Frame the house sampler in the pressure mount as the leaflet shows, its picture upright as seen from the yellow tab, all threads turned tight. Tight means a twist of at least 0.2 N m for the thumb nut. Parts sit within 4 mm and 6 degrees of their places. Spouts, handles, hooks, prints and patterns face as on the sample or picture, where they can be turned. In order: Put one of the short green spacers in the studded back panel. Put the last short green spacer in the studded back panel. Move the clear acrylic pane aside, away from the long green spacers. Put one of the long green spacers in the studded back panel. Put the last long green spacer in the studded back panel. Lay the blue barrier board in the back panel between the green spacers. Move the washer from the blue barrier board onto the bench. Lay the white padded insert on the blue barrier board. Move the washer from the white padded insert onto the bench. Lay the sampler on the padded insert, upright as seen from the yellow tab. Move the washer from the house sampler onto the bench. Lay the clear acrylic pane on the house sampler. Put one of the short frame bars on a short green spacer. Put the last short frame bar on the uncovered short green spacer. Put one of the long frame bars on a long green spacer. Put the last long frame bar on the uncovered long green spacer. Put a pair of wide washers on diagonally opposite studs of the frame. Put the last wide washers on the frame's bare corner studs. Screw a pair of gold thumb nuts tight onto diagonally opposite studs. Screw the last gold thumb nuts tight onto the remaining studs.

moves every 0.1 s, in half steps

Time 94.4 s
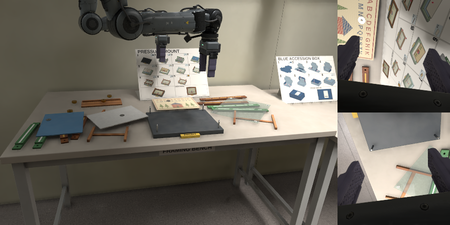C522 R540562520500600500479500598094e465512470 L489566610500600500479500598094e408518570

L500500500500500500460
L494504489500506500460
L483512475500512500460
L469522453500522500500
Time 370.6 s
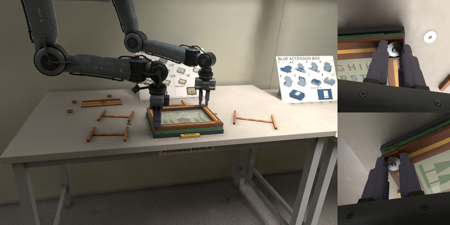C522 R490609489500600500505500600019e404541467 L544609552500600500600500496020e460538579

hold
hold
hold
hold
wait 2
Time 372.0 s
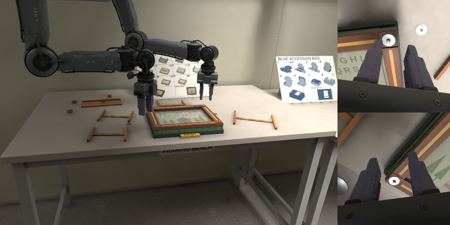C522 R477600500500600500555500583041e397541461 L548601553500600500599500490034e462538578

R444500551500566500500 L544492508500520500500
R444500549500566500500 L544498506500520500500
R444500547500564500500 L538500505500518500500
R447500544502560502500 L529498505500514500500
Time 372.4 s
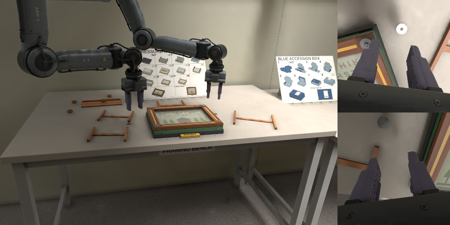C522 R464600511500600499589500546041e398541456 L557600554500600500597500475042e472534578

R458502536502546502500 L521500504500510500500
R472502525500532500500 L514500501500506500500
R488500510498516500500
hold
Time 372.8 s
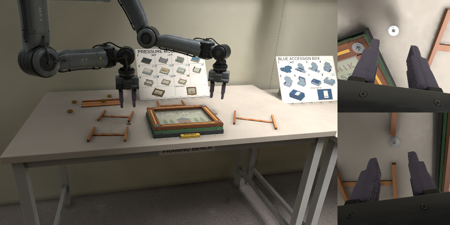C522 R457600517500600500598500521041e399541456 L561600555500600500595500470042e475533578

R500500500
hold
R500502502 L500504500
R500518502 L500518500
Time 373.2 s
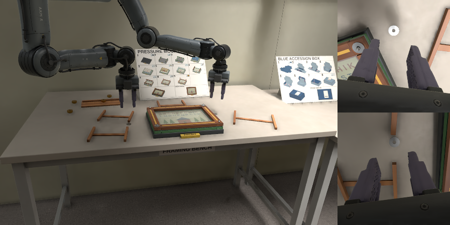C522 R457600517500600500598500522041e399541456 L560600555500600500595500470042e475533578

R500536502502500500500 L500538500
R500558502 L500560500
R500572502 L500572500
R500568502 L500566502
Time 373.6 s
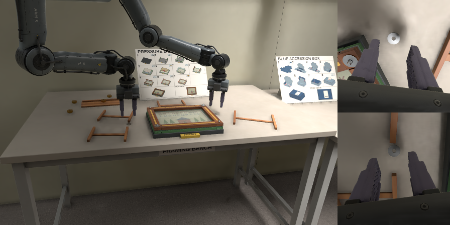C522 R458612517499600500598500522041e390541467 L560613555499600500595501470042e479531579

R500554500 L500552500
R500536498 L500536500
R500520500 L500522500
R500510500
